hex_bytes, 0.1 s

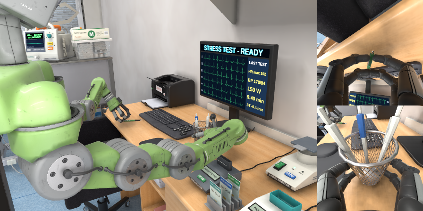R 180 499 1059, -31 47 83, 94 0 35, 72, tips 18 -45 147, 18 43 146, -18 40 147, -18 -43 147. L -210 515 1387, 57 81 -13, 18 3 98, 5, tips 18 12 131, 18 -9 130, -18 -6 130, -18 6 130. Camera 544, -1 30 95, 100 5 0

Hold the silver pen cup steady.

8008008008008008008C58008008008008008008008008008008008007BF7EA7CA8267806F3FFF800800800800800800800800800800800800
